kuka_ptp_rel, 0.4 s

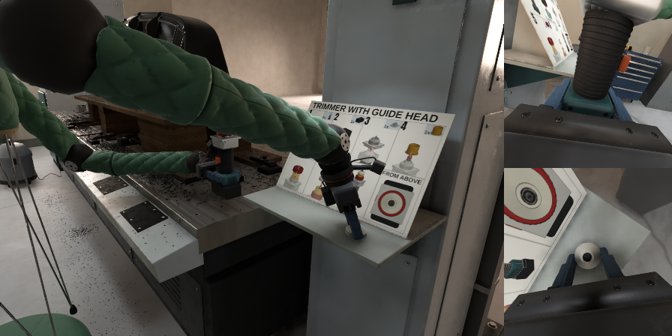R joints 26 83 -46 81 -112 55 53, 654 -912 115, 24 -27 -93, -75 -66 0, 45. L joints 31 -6 -55 72 -74 41 -82, 655 -453 124, -9 -100 0, -100 9 1, 64. Torso joints 771. Base. Camera 43 -1217 461, 65 69 -30, 73 -69 0

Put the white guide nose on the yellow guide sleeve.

R: PTP_REL {A1 0.07, A2 1.98, A3 0.41, A4 2.12, A5 1.04, A6 0.90, A7 0.47}
R: GRIP(35.5)
L: PTP_REL {A1 -0.02, A2 0.04, A3 -0.01, A4 0.08, A5 -0.01, A6 -0.01, A7 0.01}
L: GRIP(54.0)
